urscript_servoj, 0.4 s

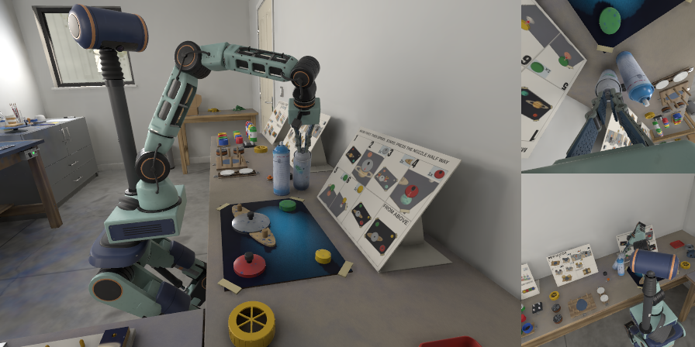R joints -12 24 -43 85 46 86 71, 545 -27 1026, 16 48 -86, -95 31 0, 10. Torso joints 221. Base. Camera 254 -898 1256, 15 93 -34, 99 -17 -3
servoj([-0.2143, 0.4232, -0.7493, 1.4909, 0.8078, 1.4967, 1.2455])
rq_move(236)
set_torso([0.221])
set_base([0.000, 0.000, 0.0000])

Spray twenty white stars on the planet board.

servoj([-0.2203, 0.4272, -0.7467, 1.4987, 0.8081, 1.4840, 1.2454])
rq_move(255)
